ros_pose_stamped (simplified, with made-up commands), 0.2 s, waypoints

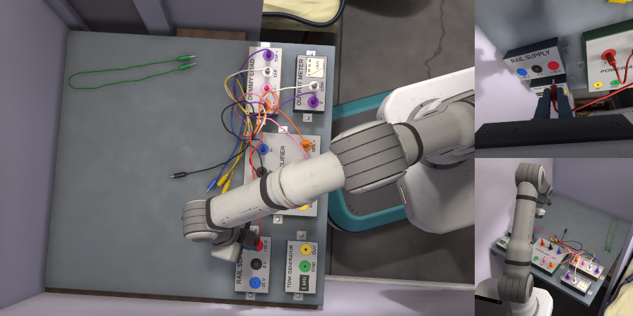R 545 119 131, -37 34 -86, -54 -84 -10, 11. Base. Camera 551 51 1427, -2 -9 -100, -96 27 -1
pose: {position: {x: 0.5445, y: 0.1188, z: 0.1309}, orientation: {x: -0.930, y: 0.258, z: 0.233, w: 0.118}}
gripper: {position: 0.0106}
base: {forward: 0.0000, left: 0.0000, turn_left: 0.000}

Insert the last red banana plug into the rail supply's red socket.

pose: {position: {x: 0.5433, y: 0.1277, z: 0.1033}, orientation: {x: -0.913, y: 0.258, z: 0.298, w: 0.107}}
gripper: {position: 0.0000}
